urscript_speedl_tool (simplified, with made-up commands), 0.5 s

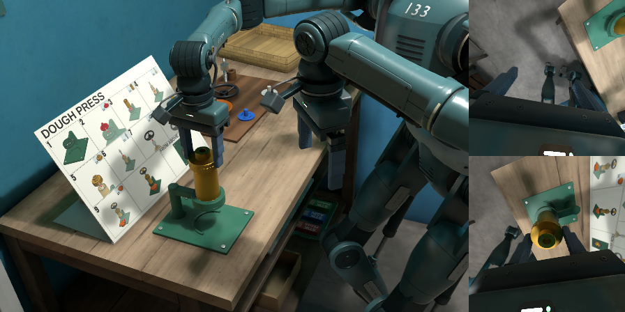R -106 584 869, -1 100 0, -86 -1 51, 60. L 99 492 700, 0 100 0, -27 0 96, 110. Base. Camera 767, -4 56 83, 100 8 0

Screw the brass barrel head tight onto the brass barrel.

right: speedl(in_tool([-0.001, 0.001, 0.002, 0.00, 0.01, 1.98]), a=5)
right: rq_move(140)
left: speedl(in_tool([0.000, 0.000, 0.000, 0.00, 0.00, 0.00]), a=5)
left: rq_move(0)
set_base([0.000, 0.000, 0.000])
